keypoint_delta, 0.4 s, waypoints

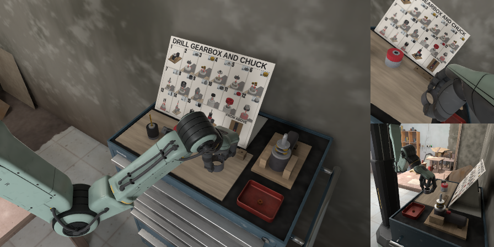R 60 628 521, 0 100 0, 58 0 81, 39, tips 19 27 149, 31 84 150, 8 86 150, -13 51 68. Base. Camera 711, -3 67 74, 100 5 0

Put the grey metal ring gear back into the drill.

R581447511507500513491500488t502519496i498491498m500490497r500499501 B500500500
